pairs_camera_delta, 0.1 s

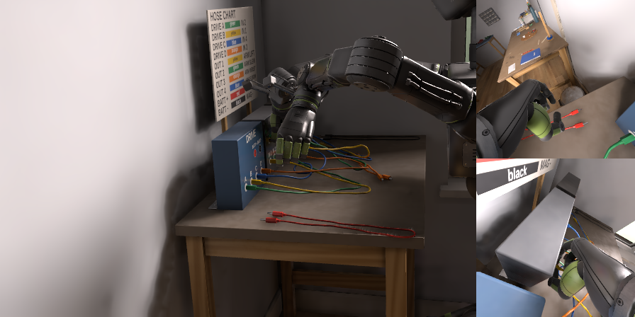R 113 -45 1694, -13 95 28, 35 -22 91, 0, tips 18 35 106, 21 56 108, 7 45 63, -10 43 56, -22 41 51. L 104 16 1340, -15 93 33, 31 -27 91, 9, tips 18 -30 106, 18 -65 108, 7 -43 74, -10 -40 66, -22 -39 59. Base. Camera 504, -7 -96 -26

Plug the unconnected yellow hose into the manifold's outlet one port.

R: position x=-1 y=-1 z=-1 rotation rx=+0.3 ry=-0.2 rz=+0.7 grip=+1 thumb thumb_x=-1 thumb_y=-3 thumb_z=+1 index index_x=-2 index_y=+2 index_z=+0 middle middle_x=+0 middle_y=+0 middle_z=+1 ring ring_x=+0 ring_y=+0 ring_z=+0 little little_x=+1 little_y=-1 little_z=+1 | L: position x=+0 y=+0 z=+0 grip=+1 thumb thumb_x=-1 thumb_y=+0 thumb_z=+0 index index_x=+0 index_y=+0 index_z=-1 middle middle_x=+0 middle_y=+0 middle_z=+0 ring ring_x=+0 ring_y=+0 ring_z=+0 little little_x=+0 little_y=+0 little_z=+0 | base forward=+0 left=+0 turn_left=+0.0
